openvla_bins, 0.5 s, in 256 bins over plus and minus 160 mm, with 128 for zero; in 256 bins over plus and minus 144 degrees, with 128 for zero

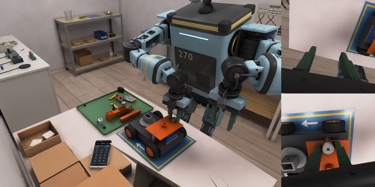R 160 118 941, 2 86 51, 76 32 -56, 31. L 294 107 719, 2 86 51, -66 -37 65, 55. Base. Camera 1517, -2 -86 -51

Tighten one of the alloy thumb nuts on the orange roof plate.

128 128 128 128 127 128 1 128 128 128 128 128 128 126 128 128 128
